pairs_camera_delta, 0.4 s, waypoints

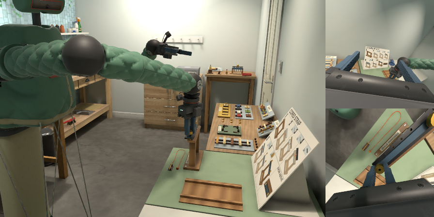R 116 99 1217, -1 96 27, 72 -18 67, 23. L 101 -287 1453, 73 26 -63, -66 5 -75, 110. Base. Camera 597, 1 -96 -27

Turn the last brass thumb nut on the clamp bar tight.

R: position x=+0 y=+0 z=+1 rotation rx=-0.2 ry=+48.4 rz=+13.3 grip=-23 | L: position x=+0 y=+0 z=+0 rotation rx=+0.1 ry=+0.0 rz=+0.0 | base forward=+0 left=+1 turn_left=+0.0
